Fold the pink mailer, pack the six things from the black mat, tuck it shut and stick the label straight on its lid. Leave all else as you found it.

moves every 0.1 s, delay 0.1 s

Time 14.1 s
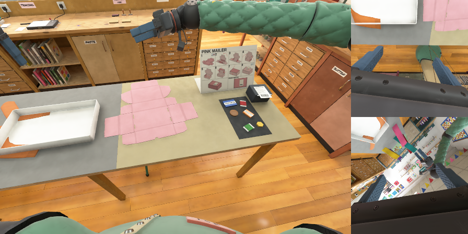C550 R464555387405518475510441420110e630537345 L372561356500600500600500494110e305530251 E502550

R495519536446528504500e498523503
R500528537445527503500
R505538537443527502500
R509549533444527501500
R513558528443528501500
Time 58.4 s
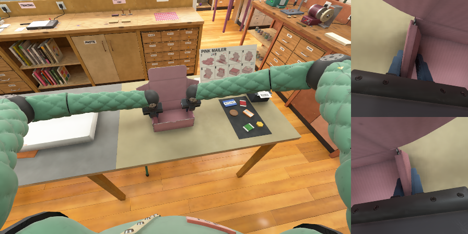C550 R522683417494595531598501518009e623568347 L467681403497596527599499516026e358595337 E502550

hold
L499500499500500501491
L499499499500500501491
L500500499500501502493
L501500500500501502494
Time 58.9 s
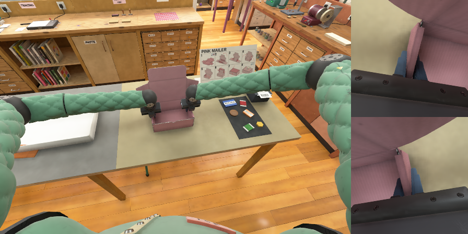C550 R522683417494595531598500518009e623568348 L466681403497596527599498517013e357595336 E502550

L502500500500500501495
L502500500500500501495
L502500499500500500495
L502502499
L502505499
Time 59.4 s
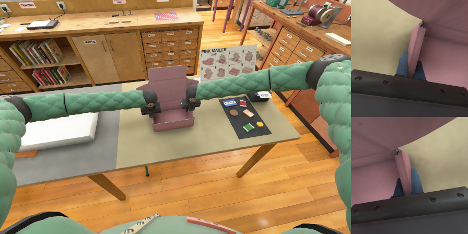C550 R522683417494595531598500518009e623568348 L465681403496596527599500517009e357595337 E502550

L502508499
L503511499500501500500e507505504
L502513499
L502514499
hold
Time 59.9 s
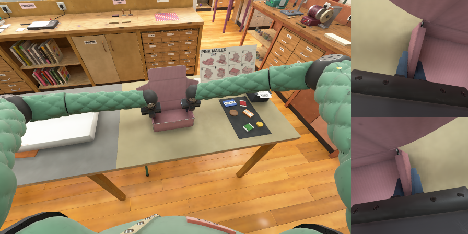C550 R522683417494595531598500518009e623568349 L465681404495596527599500517010e358594338 E502550

hold
R501499500500500500500 L501499500500500500500
hold
hold
hold
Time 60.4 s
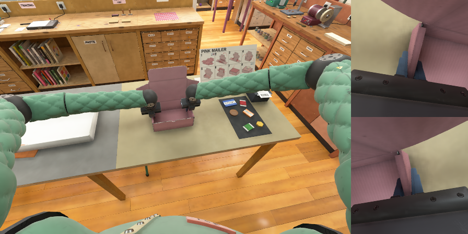C550 R522682417495595530598500518009e622567348 L465681404495596527599500516009e358594337 E502550

hold
R501497498 L501497498
hold
hold
hold
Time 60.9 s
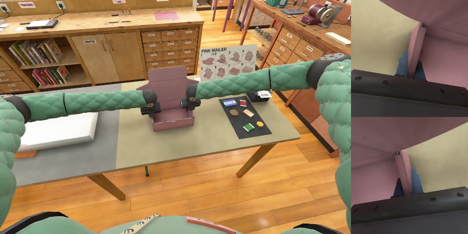C550 R522682416495595530598500518009e623567347 L465681403496596527599500517009e357594336 E502550

hold
R500499498500500500521 L500499499500500500521
hold
hold
hold
R502496498 L502498497
